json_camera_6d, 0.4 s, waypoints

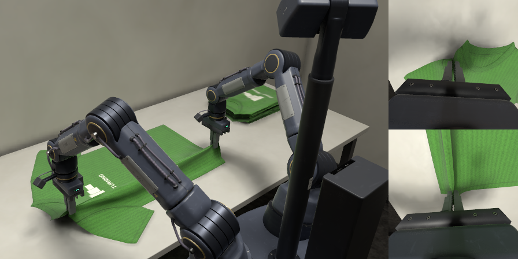R 79 59 1692, -4 87 50, -66 -40 63, 4. L -383 246 1329, -4 87 49, -67 -39 63, 6. Base. Camera 961, 4 -87 -49
{"right": {"position": [0.079, 0.059, 1.692], "rotation": [-0.746, 0.301, -0.594, -0.664, -0.396, 0.634], "gripper": 0.004}, "left": {"position": [-0.383, 0.246, 1.329], "rotation": [-0.737, 0.305, -0.603, -0.675, -0.386, 0.629], "gripper": 0.006}, "base": [0.000, 0.000, 0.000]}

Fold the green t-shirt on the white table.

{"right": {"position": [0.073, 0.020, 1.680], "rotation": [-0.745, 0.303, -0.594, -0.666, -0.393, 0.634], "gripper": 0.000}, "left": {"position": [-0.389, 0.207, 1.317], "rotation": [-0.737, 0.305, -0.603, -0.674, -0.386, 0.629], "gripper": 0.003}, "base": [0.000, 0.000, 0.000]}
